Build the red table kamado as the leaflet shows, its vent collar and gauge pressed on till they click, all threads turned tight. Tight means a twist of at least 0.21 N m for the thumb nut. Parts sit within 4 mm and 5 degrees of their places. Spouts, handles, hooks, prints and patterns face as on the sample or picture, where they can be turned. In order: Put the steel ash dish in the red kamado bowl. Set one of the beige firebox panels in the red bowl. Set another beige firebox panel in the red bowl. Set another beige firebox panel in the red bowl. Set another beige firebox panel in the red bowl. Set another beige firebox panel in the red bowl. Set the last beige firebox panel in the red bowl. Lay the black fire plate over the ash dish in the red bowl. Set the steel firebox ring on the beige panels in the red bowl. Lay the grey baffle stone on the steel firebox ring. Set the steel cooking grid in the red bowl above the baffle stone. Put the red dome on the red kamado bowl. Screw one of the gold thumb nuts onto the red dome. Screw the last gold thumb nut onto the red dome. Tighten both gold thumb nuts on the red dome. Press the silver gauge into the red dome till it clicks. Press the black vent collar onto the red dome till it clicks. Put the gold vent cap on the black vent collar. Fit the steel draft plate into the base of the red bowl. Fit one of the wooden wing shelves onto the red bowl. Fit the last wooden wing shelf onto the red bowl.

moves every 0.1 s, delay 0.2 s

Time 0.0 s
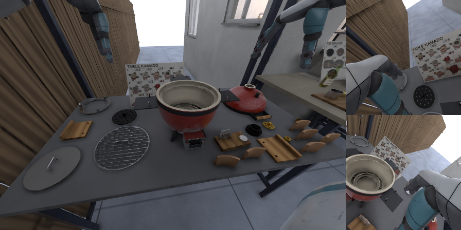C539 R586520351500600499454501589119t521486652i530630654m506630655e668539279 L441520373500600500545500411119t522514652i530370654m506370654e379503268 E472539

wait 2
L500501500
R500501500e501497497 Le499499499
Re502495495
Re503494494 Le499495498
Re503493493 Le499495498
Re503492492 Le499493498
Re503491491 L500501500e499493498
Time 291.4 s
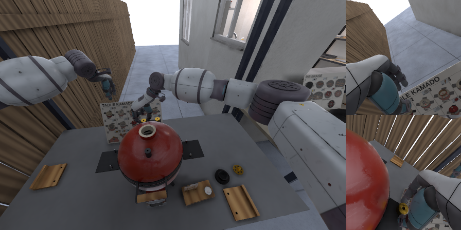C541 R459615374500600500401500484015t516533653i525581655m509556579e579548322 L407591410500600500516500401033t522469653i534415654m509415654e342547290 E512541

Rt503496501i498505500m500500508
Rt502500501i500499500m500500506
Rt501501500i500498500m500499505
hold
Rm500500502
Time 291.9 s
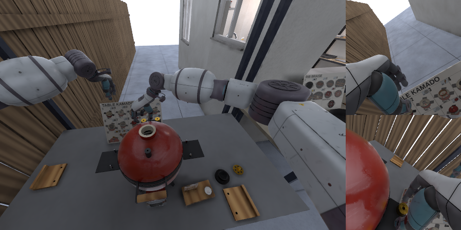C541 R459615374500600500401500484028t521525653i522591655m509555590e579548322 L407591410500600500516500401033t522469653i534415654m509415654e342547290 E512541

hold
R500499500
R500493500
R500485500
R505481501500496500500
R512483502500491500500
R519489503500486500500e502499500
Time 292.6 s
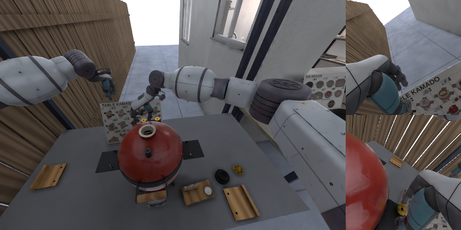C541 R459611374500600500401500485026t521526653i522590655m509555593e579546322 L407591410500600500516500401033t522469653i534415654m509415654e342547290 E512541

R524496504500483500500e501502500
R526499505500481500500e500505500
R527500504499481499500e498505500
R524502503499483499500e496503501
R519502503500485499500
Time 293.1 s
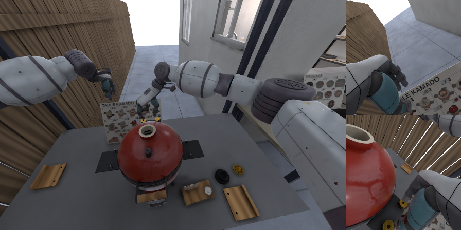C541 R469606375499600501409500459026t521526653i522590655m509555593e580547322 L407591410500600500516500401033t522469653i534415654m509415654e342547290 E512541

R513508502500489499500
R507515501500494499500
R503519501
R501516501
R500510500
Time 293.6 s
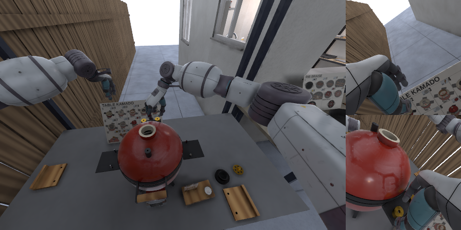C541 R479610376500600500421500439026t521526653i522590655m509555593e579550322 L407591410500600500516500401033t522469653i534415654m509415654e342547290 E512541

hold
hold
R500500500
Ri500499500
Rt500504500i500496500
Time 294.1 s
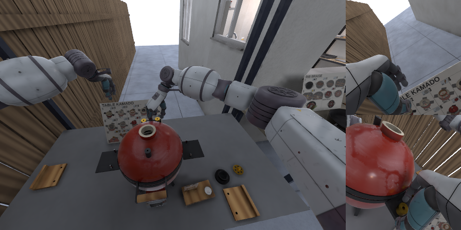C541 R479614376500600500421500439026t521526653i522590655m509555593e579552322 L407591410500600500516500401033t522469653i534415654m509415654e342547290 E512541

Ri500495500
R500499500t500504500i500495500
Rt500503500i500495500
Rt500503500i500495500
Rt500503500i501495500
Rt500504500i501495500
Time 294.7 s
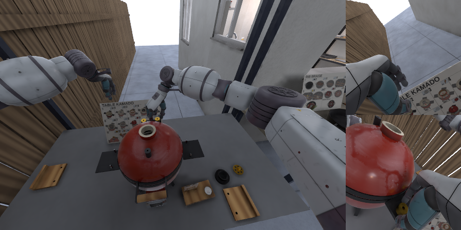C541 R479614376500600500421501439019t521530653i523584655m509555593e579552322 L407591410500600500516500401033t522469653i534415654m509415654e342547290 E512541

Rt500504500i500499500
Rt500504500
Rt501512497i502485496m500500499
Rt503528490i506468488m500499496
Rt505542482i509455478
Rt505542481i508455477m500500496
